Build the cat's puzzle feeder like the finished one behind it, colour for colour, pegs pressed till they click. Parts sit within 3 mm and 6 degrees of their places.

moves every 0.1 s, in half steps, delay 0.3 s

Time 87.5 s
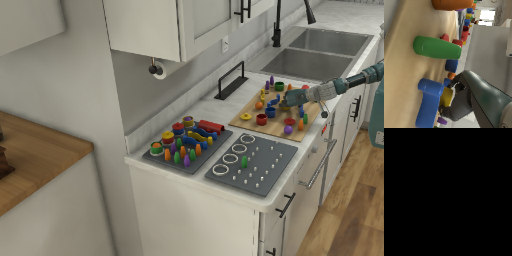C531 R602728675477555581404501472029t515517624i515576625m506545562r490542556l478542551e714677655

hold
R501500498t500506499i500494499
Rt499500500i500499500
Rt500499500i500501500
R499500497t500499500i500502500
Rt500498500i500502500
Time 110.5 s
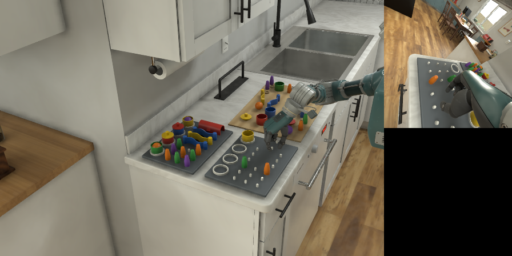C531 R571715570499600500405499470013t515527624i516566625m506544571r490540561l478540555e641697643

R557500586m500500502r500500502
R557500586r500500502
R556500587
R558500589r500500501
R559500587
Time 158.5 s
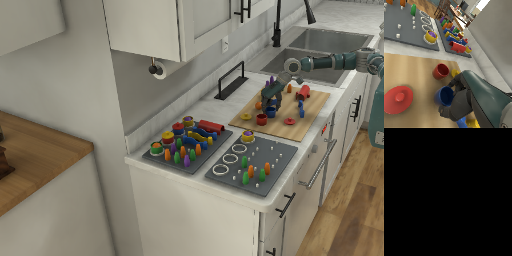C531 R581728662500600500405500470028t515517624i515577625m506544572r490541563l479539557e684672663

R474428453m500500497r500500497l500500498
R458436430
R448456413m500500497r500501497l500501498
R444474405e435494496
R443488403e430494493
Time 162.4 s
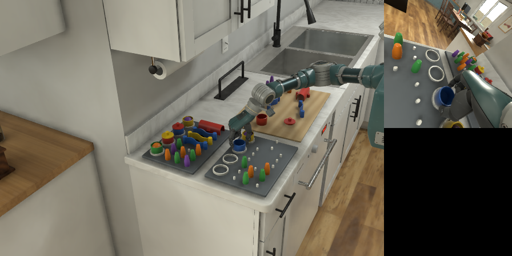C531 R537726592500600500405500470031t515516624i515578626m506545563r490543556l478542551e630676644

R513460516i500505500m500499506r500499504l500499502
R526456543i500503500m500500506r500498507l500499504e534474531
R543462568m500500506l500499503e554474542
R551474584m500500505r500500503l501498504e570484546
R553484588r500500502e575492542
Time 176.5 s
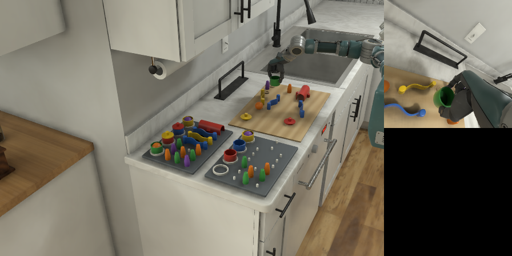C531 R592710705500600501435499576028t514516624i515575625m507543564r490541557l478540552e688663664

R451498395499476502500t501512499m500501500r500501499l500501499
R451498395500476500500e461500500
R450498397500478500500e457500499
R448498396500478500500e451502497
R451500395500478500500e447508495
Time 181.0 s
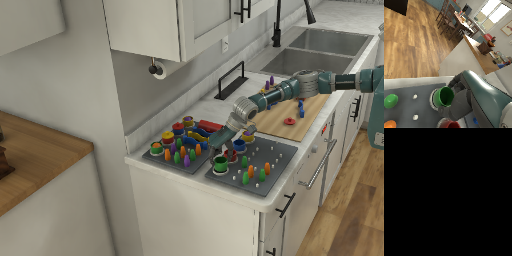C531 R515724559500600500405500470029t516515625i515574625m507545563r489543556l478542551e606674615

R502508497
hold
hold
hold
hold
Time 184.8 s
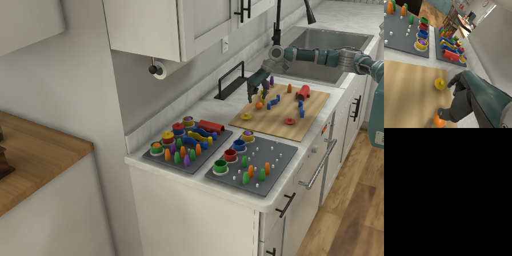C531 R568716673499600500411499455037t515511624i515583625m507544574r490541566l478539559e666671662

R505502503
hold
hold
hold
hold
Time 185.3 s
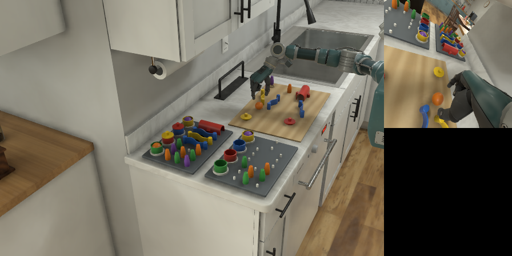C531 R571717679500600500411500454037t515511624i515583625m507544574r490541566l478539559e666671662

hold
R499498494
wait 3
R499522497t500505500i500495500
R498548496
R498554496i500495500
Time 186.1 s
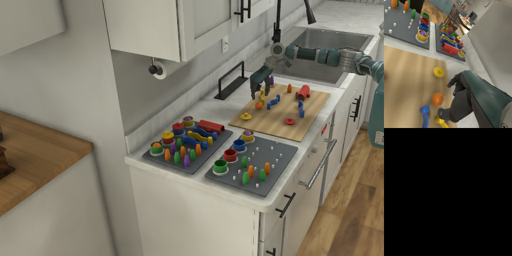C531 R571717679500600500411500454037t515511624i515583625m507544574r490541566l478539559e666671662

R499540497t500502500
R501522496t500507499i500493499m500500498r500500499l501501499
Rt500501500i500499500m499500500r500500501l501500500
Ri500502500m500500501
R501496498m500500501l500500501
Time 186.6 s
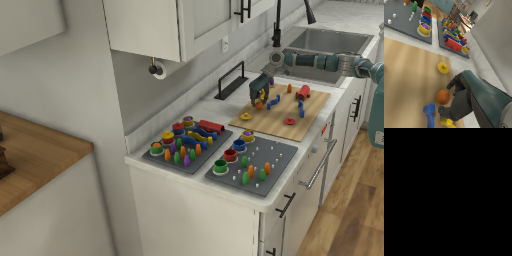C531 R571728679500600500411500454027t515517624i515575625m507544574r490541565l478539559e665676660

hold
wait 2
R501498498t500506500i500495500
R500498500t500512500i500489500
Rt500505500i500494500
Rt500504499i500496499m500500499r500500499l500500499
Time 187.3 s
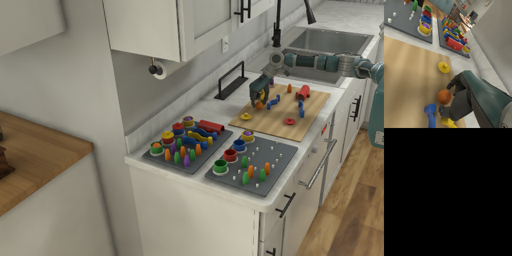C531 R571728679500600500411500454027t515518624i515576625m506544574r490541566l479539560e665676660

Rt501508498i501492498m500500497r500500497l501500497
Rt501511498i501490498
Ri501491498m500500497r500500497l501501497
R501494496t501512498i501489498m500500497r500500497
R498474492m500500497l500500498
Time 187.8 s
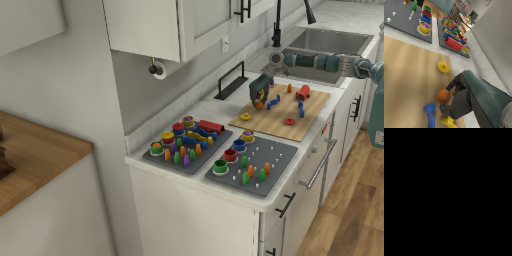C531 R570728680500600500411500454019t515523624i515571625m506544572r490541564l479539557e665676660

R496452485m500500497r500500497l500500498e499476504
R485440458m500500497l500500498
R473440430
R462456411m500500497r500501497l500501498
R457474400
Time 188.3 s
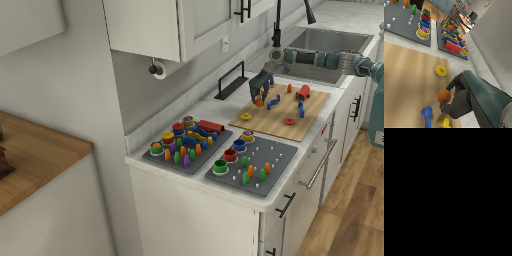C531 R569720676500600500411500454019t515524624i515571625m506544567r490541560l479540554e665672661

R457488397e470496494
R457494397m500501498r500501498l500501499e467496492
R457498397e462502488
R457498397e454504485
R457498397e449502482
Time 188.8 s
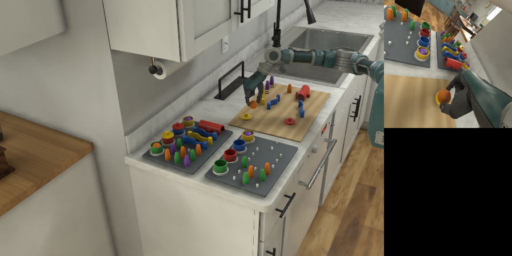C531 R558713651500600500411500454019t515524624i515571625m506544564r490542557l478541552e659670660

R457498397e449500479
R458500396e444500476
R457500397e442500472
R457498397e438498467
R457498397
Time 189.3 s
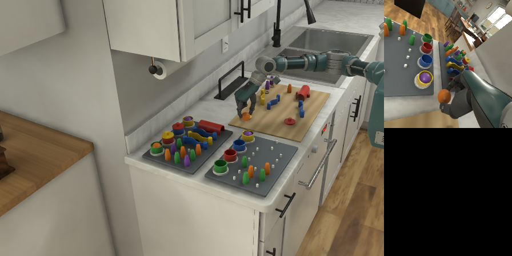C531 R546714624500600500411500454019t515524624i515571625m506545562r490542556l478542551e645670655

R458498396499500502500
R460500397
R458500398
R456498399e438496442
R457498397t500511497r500501500e435490436
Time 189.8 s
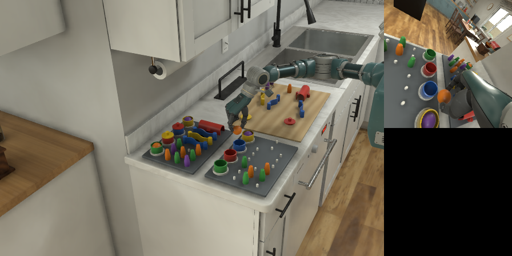C531 R534713597500600500411500454019t515524624i515571625m506545562r490542556l478542551e628670644

R457498397
R458500398
R462502403
R470508423
R479512446e475490456
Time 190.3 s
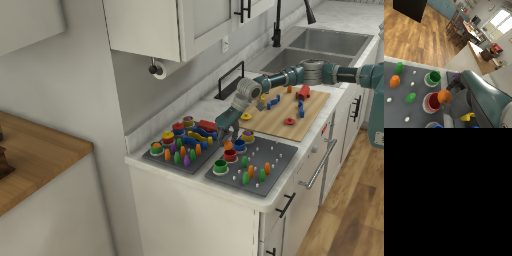C531 R522713570500600500411500454019t515524624i515571625m506545562r490543556l478542551e612669627

R489508473
hold
hold
R504500501
hold
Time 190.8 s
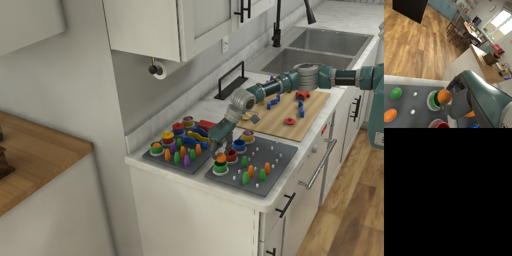C531 R516715558500600500411500454019t515524624i515571625m506545562r490543556l478542551e606667617

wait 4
R503500499
hold
hold
hold
R499510497
R498520499
R498522499
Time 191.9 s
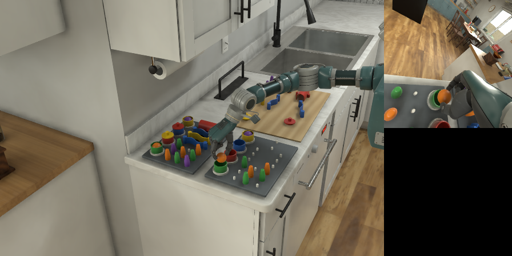C531 R517715559500600500411500454019t515524624i515571625m506545562r490543556l478542551e606667617

R501516498
R503514499
R503512499
hold
hold
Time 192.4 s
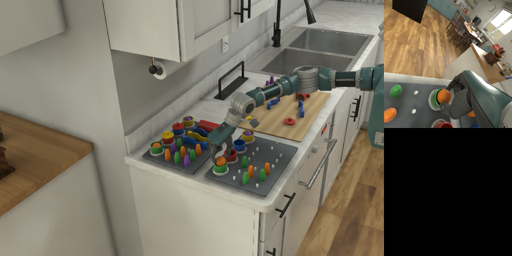C531 R516720558500600500411500454019t515524624i515571625m506545562r490543556l478542551e606670616

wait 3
R501500498t500505499i501494499
Rt500501500i500499500
Rt500499500i500501500
Rt500499500i500502500
Rt500498500i500502500
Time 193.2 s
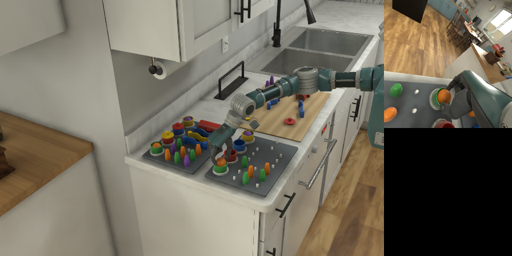C531 R516721559500600500411500454020t514523624i515571625m506545562r490543556l478542551e606671616

Rt500497500i500503500
Rt500495500i500503500m500499504r500499502l501498502
Rm500499506r500498506l501497503
Rt501498500m500500506r500499505l500499505
Rm500500506r500499503l500500504
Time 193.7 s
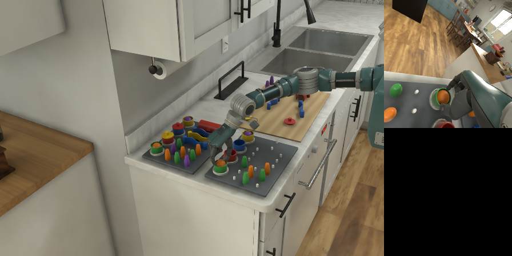C531 R516721559500600500411500454025t514520624i515575625m506545563r490543556l478541551e606671616

R506492509m500500505r500500502l501499503
R512480525m500500504r500500502l501499503
R521474554r500500502
R532480580r500500502e536488564
R539488598r500500502l500501501
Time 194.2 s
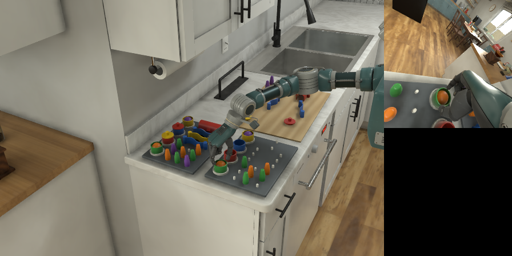C531 R517720560500600500411500454028t515517624i515576625m506544572r490541563l479539557e607670619

R540494603
R539496602r500499501
R539500602
R540500601
R539500602e555500548
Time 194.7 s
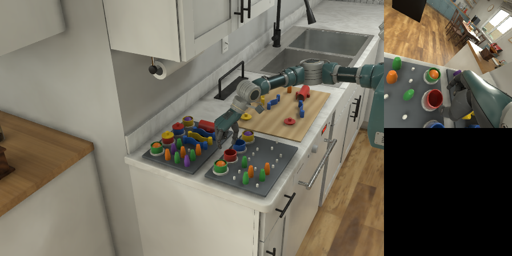C531 R525717584499600500411499454028t515517624i515577625m506544574r490541565l479539559e620669637

R537498601e554496542
R537500601
R540500601
R539500602501500498500
R539498602
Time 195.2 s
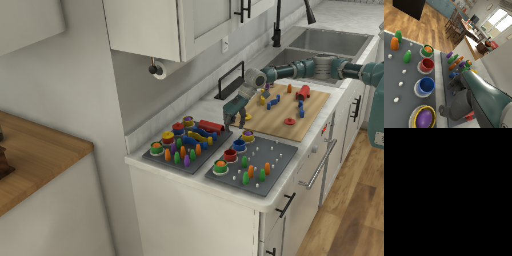C531 R536716612499600500411499454028t515517624i515577625m506544574r490540566l479539560e636670650

R537498601e541498521
R537500601e539500517
R538500599e531498514
R535502587
R528502568
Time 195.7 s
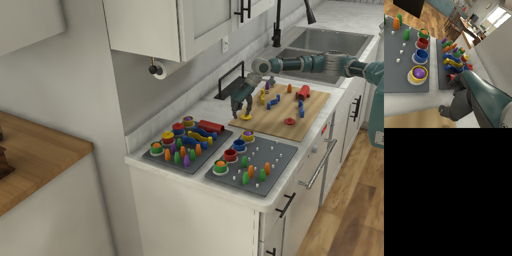C531 R546717640500600500411500454028t515517624i515577625m506544574r490540566l479539560e649671657

R518502541
R506500516
hold
R501498496
hold
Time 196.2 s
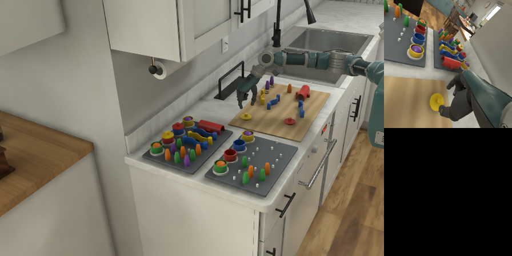C531 R553717659500600500411500454028t515517624i515577625m506544574r490540566l479539560e653671658

hold
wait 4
R499498494
hold
hold
hold
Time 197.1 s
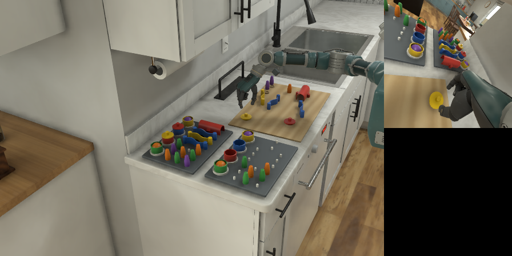C531 R553717658500600500411500454028t515517624i515577625m506544574r490540566l479539560e653671658

R501526498t500505500i500494500
R498552499t500511500i500489500
R498558499t500504500i500496500
R499544497i500498500
R501524496t500503500i500497500
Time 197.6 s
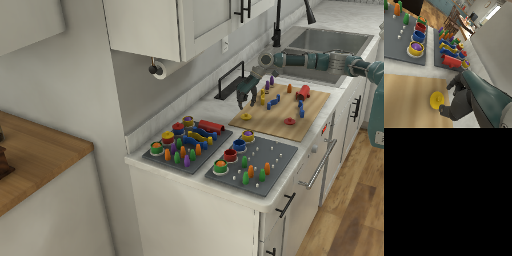C531 R553723659500600500411500454020t515522624i515571626m506544574r490540566l479539560e653673658

Rt500503500i500495499
Rt500507499i501491498m500500498r500500498l500500498
Rt500502500i500499500m500500501r499500500l500499500
Rt500502500i500498500m500500501l500499500
Rt500499501i500503501r500500501l500500501
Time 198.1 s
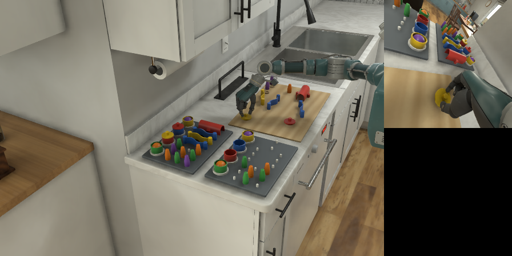C531 R552729659500600500411500454012t515527624i515564625m506544573r490540565l479539559e652676657

Ri500502500
hold
Rt500504500i500498500
Rt500507499i500497500
Ri500496500
Rt500505500i500496500
Ri500496500
Rt500501499i500498499
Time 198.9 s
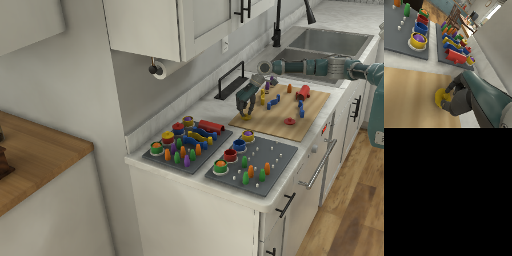C531 R552729659500600500411500454006t515532624i516563625m507544574r490540566l478539560e652676657

Rt501505498i501494498m500500498r500501498l501500498
Rt501510496i502490496m500500497r500500497
R502496497m500500497r500500497l501501497
R500474493t500510497i501491497m500500497r500500497
R497450483m500500497r500500497l501500498
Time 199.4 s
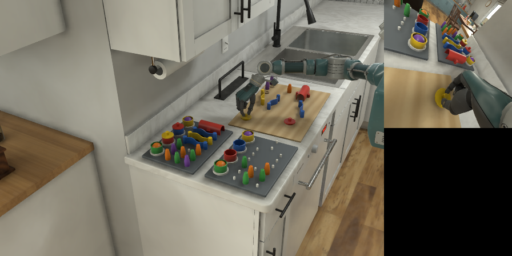C531 R552729659500600500411500454003t515534624i516561625m507544573r490540565l479539558e652676657

R489436456t501510497m500500497r500500497l500500498e492468504
R481438426m500500497r500500497l500500498
R473454406
R470474396m500500497r500501497l500501498
R470488392
